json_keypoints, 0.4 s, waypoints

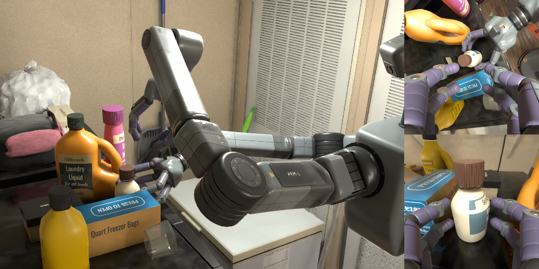R 513 569 1373, -16 95 -26, 99 17 0, 73, tips 22 -47 176, 22 45 176, -22 47 176, -22 -46 175. L 458 531 1569, 28 22 -93, -45 -83 -33, 46, tips 22 32 176, 22 -33 176, -22 -33 176, -22 32 176. Camera -562 994 2014, 79 -49 -37, -51 -86 3
{"right": {"points": [533.2, 454.7, 1403.7, 467.6, 561.0, 1372.5, 559.4, 576.9, 1372.8], "thumb": [21.9, -47.0, 176.5], "index": [22.1, 45.4, 175.9], "middle": [-22.1, 47.1, 176.3], "ring": [-22.1, -46.1, 175.4]}, "left": {"points": [423.8, 504.8, 1681.2, 443.0, 504.2, 1558.3, 472.6, 558.7, 1580.2], "thumb": [21.9, 32.4, 175.7], "index": [22.1, -32.5, 175.6], "middle": [-22.1, -32.8, 176.0], "ring": [-22.1, 32.1, 175.7]}}

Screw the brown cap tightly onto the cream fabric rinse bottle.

{"right": {"points": [542.0, 408.7, 1416.6, 475.5, 514.8, 1385.4, 568.8, 531.1, 1385.6], "thumb": [21.9, -47.0, 175.5], "index": [22.1, 47.4, 175.9], "middle": [-22.1, 46.5, 176.2], "ring": [-22.1, -46.5, 175.3]}, "left": {"points": [408.6, 490.4, 1689.0, 437.8, 492.6, 1568.0, 460.2, 549.5, 1592.4], "thumb": [21.8, 32.4, 175.8], "index": [22.1, -32.3, 175.6], "middle": [-22.1, -32.7, 176.0], "ring": [-22.1, 32.5, 175.8]}}
